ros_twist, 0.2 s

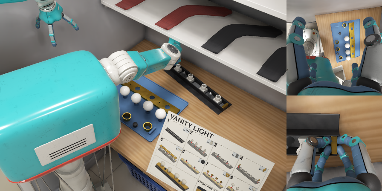R 320 -748 29, 0 1 -100, 81 -59 -1, 16, tips 0 -15 123, 14 0 123, 0 15 122, -15 0 123. L 272 -140 510, 32 -19 -93, 78 -50 37, 126, tips 0 73 123, 73 0 123, 0 -73 123, -73 0 123. Base. Camera -698 70 1157, 58 -36 -73, -51 -86 2

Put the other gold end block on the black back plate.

right_twist: {linear: {x: -0.001, y: 0.003, z: -0.003}, angular: {x: 0.00, y: 0.00, z: 0.00}}
right_gripper: {position: 0.019}
right_thumb: {thumb_x: 0.000, thumb_y: -0.031, thumb_z: 0.008}
right_index: {index_x: 0.038, index_y: 0.003, index_z: 0.012}
right_middle: {middle_x: -0.003, middle_y: 0.036, middle_z: 0.010}
right_ring: {ring_x: -0.036, ring_y: 0.003, ring_z: 0.010}
left_twist: {linear: {x: 0.000, y: 0.000, z: 0.000}, angular: {x: 0.00, y: 0.00, z: 0.00}}
left_gripper: {position: 0.126}
left_thumb: {thumb_x: 0.000, thumb_y: 0.000, thumb_z: 0.000}
left_index: {index_x: 0.000, index_y: 0.000, index_z: 0.000}
left_middle: {middle_x: 0.000, middle_y: 0.000, middle_z: 0.000}
left_ring: {ring_x: 0.000, ring_y: 0.000, ring_z: 0.000}
cmd_vel: {linear: {x: 0.000, y: 0.000}, angular: {z: 0.00}}
